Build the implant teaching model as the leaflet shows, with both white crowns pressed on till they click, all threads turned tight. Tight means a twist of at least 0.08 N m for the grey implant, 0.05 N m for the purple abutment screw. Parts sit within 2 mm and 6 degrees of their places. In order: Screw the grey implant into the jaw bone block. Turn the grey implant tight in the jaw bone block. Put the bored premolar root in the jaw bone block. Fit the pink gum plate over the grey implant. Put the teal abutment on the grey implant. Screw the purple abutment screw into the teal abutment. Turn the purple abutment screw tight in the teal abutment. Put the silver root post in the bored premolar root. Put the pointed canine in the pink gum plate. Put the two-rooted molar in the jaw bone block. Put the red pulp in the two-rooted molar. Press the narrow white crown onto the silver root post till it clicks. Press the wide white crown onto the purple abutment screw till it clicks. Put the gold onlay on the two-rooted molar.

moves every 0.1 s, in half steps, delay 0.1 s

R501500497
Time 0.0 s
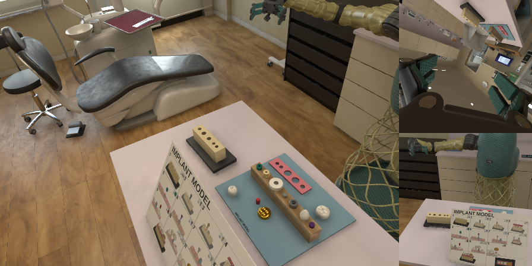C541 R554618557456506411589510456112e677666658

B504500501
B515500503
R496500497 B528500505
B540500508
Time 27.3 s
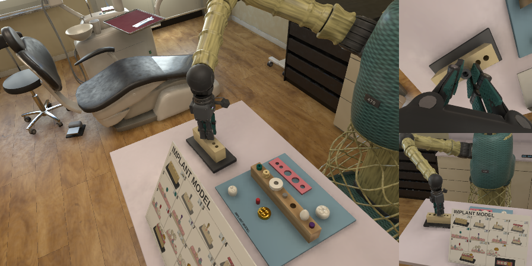C541 R486673442500600500452500412019e525580550

R501500497501606502500
R501500497500604500500e510470484
R501500497500604500500e509472482
R501500497500604500500
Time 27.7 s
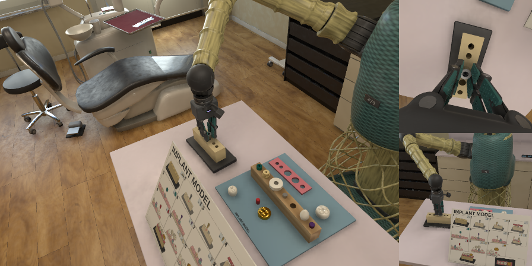C541 R486673442500600500403500474019e527574547

R501500497502604499500e511466477
R501500497503606501500
R501500497501606502500e514464475
R501500497501604502500
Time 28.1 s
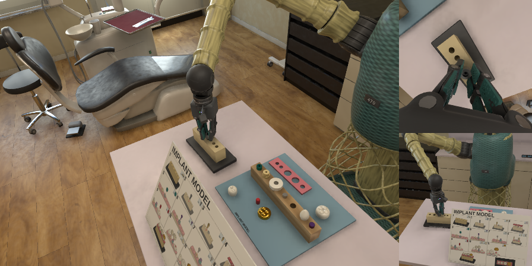C541 R486673442500600500415500552019e530566542

R501500497500604500500e516460470
R501500497500606500500
R501500497503606501500e521458461
R501500497503604501500
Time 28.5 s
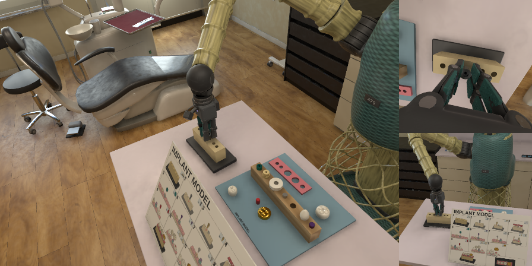C541 R486673442500600500479500598019e534557535

R503500496500604500500e524456454
R503502496502604499500
R503502496502604499500e528456444
R503502496503606501500e528460444
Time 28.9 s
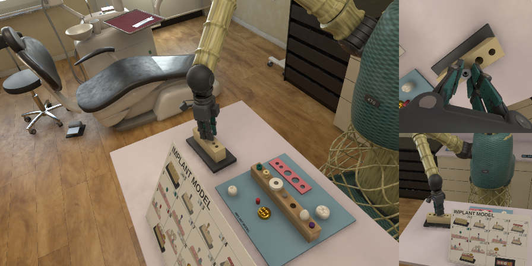C541 R486673442500600500555500583019e540547524

R504502498503606501500
R504502498502604499500
R504502498502604499500e534466429
R503502496502604499500
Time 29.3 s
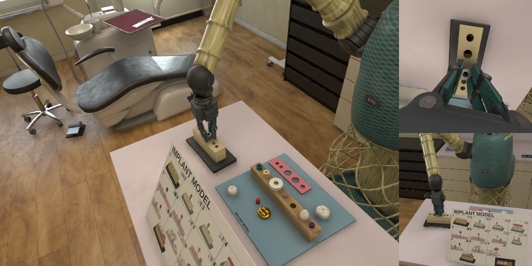C541 R485673442500600499598500517019e547538510

R504502498502604499500e534472425
R503502496502578499500
R504502498502534499500
hold
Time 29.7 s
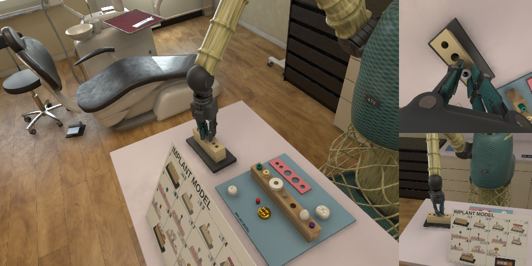C541 R485674442500600499589500454019e553534499

hold
R504500498
R504500498502498499513e505498488
Re506498486
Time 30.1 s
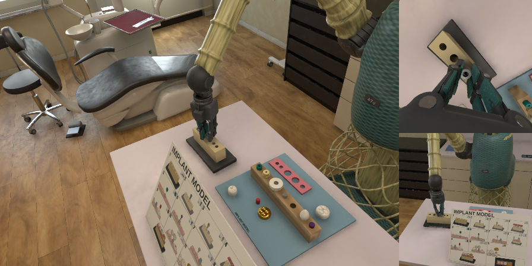C541 R485674442500600500589500454019e553534498

R503498496
R501498497500500500500
R500500500500492500500
R500500500500454500500
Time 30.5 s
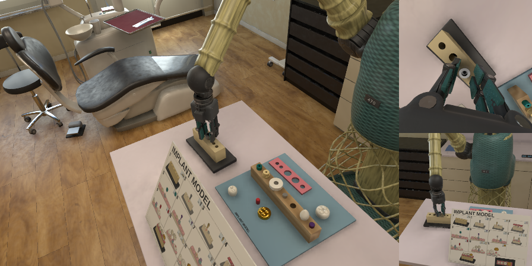C541 R486673442500600500589500454032e553534497

R500500500500416500500e468520562
R499500503499398498500
R499500503499396498500e462534577
R499498498497396499500
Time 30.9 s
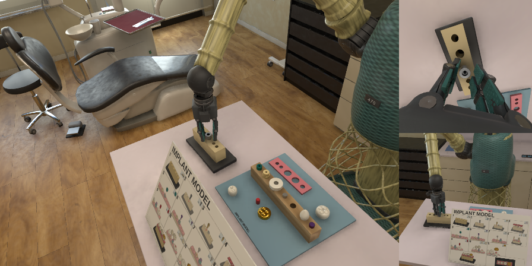C541 R486673442500600500599500516032e546539512

R501500497497396499500e466540566
R502500499500396500500e466542562
R500500500500396500500
R500500500500396500500e469544555
